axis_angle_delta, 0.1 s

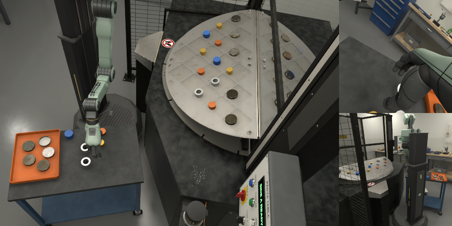R 300 -526 831, 4 0 -100, 42 -91 2, 76, tips 19 9 149, 31 103 150, 8 103 150, -13 48 80. Base. Camera 842 -1142 2292, -15 56 -81, 92 39 9

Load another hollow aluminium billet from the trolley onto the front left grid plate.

position: -3.3 -4.8 -1.4; rotation: 0.01 0.25 -0.97 6.2; gripper: 7.6; index: 0.0 0.0 0.0; middle: 0.0 0.0 0.0; ring: 0.0 0.0 0.0
base: 0.0 0.0 0.0
